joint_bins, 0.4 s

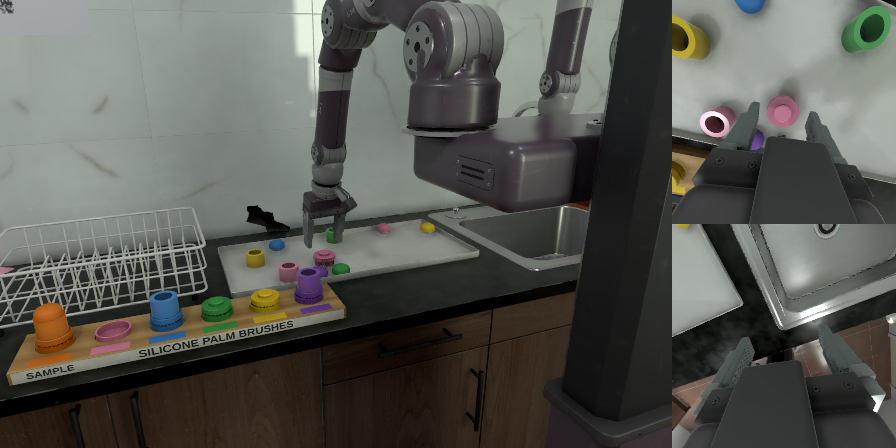R joints 12 8 52 114 -6 -1 5, 327 -245 200, 12 -3 -99, -21 -98 0, 94. L joints 6 55 33 76 -1 3 1, 501 235 69, 21 2 -98, 10 -99 0, 67. Torso joints 917. Base. Camera -492 554 451, 89 -32 -31, -34 -94 -2

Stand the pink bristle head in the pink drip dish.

128 128 128 128 128 128 128 255 128 138 128 121 128 126 128 183 128 128 128 128
